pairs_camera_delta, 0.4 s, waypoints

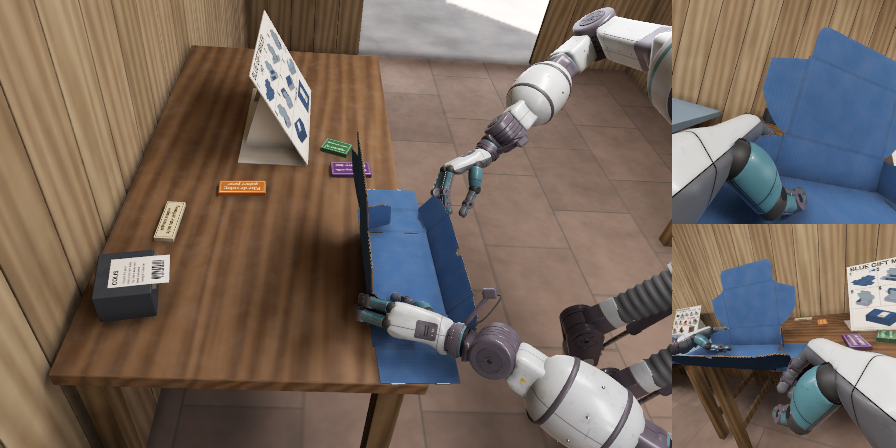R 307 -40 1383, -15 99 -1, -97 -15 -18, 20, tips 22 38 153, 30 78 155, 6 78 155. L 94 167 1126, -44 -13 89, 88 12 46, 57, tips 35 -22 153, 30 -100 155, 6 -98 154. Base. Camera 1673, 7 -74 -67

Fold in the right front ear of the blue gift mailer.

R: position x=-33 y=-9 z=-30 rotation rx=+0.0 ry=+0.0 rz=-0.1 grip=+1 thumb thumb_x=+0 thumb_y=-1 thumb_z=+0 index index_x=+0 index_y=+0 index_z=+0 middle middle_x=+0 middle_y=-1 middle_z=+0 | L: position x=-2 y=+6 z=+5 rotation rx=-1.0 ry=-0.4 rz=+0.3 grip=+5 thumb thumb_x=-14 thumb_y=+5 thumb_z=+1 index index_x=+0 index_y=+1 index_z=+0 middle middle_x=+0 middle_y=+0 middle_z=+0 | base forward=+0 left=+0 turn_left=+0.0
